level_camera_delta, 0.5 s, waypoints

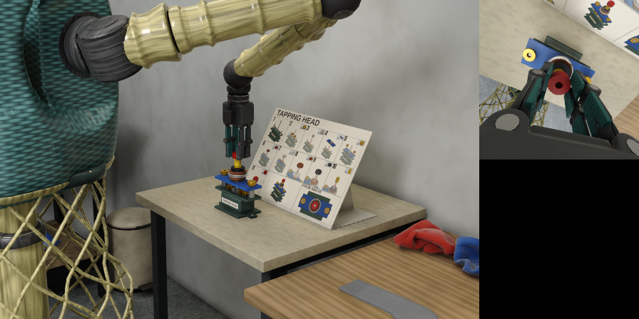R -1 521 1887, 0 100 0, 73 0 -68, 30. Base. Camera 708, 0 28 96, 100 -1 0

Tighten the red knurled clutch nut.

R500500501500615500470 B500500500
